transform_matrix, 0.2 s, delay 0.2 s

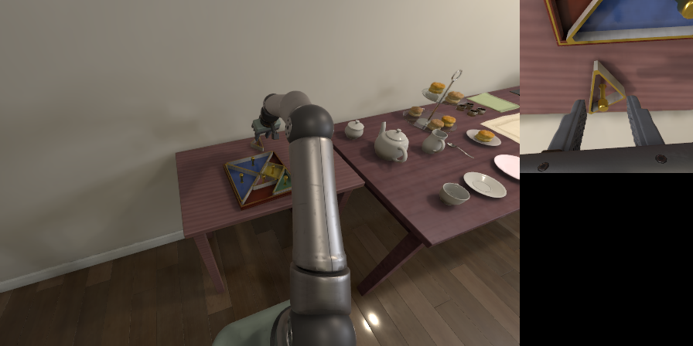R 773 -152 100, 43 4 -90, -9 100 0, 42. Camera 10 123 669, 67 -23 -70, -33 -94 0
matrix: -0.900 -0.092 0.427 0.773 -0.082 0.996 0.041 -0.152 -0.429 0.002 -0.903 0.100; gripper: 0.042

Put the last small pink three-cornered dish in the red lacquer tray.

matrix: -0.882 0.009 0.470 0.833 0.008 1.000 -0.006 -0.154 -0.471 -0.001 -0.882 0.082
